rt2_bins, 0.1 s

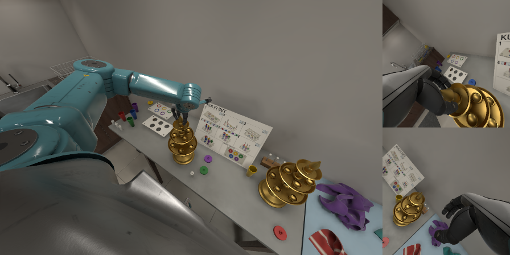R 410 -346 492, 0 0 -100, 98 20 0, 42, tips 15 18 124, 24 75 125, 7 75 125. L 425 350 334, 0 -1 -100, -30 -95 1, 39, tips 15 -20 125, 24 -73 125, 7 -74 125. Base. Head 35 47. Camera 82 45 775, 55 39 -74, 58 -82 0

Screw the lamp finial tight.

0 128 128 128 128 128 128 143 128 128 128 128 128 128 128 128 128 128 128 128 128 128 128 153 128 128 128 128 128 128 128 128 128 128 128 128 128 128
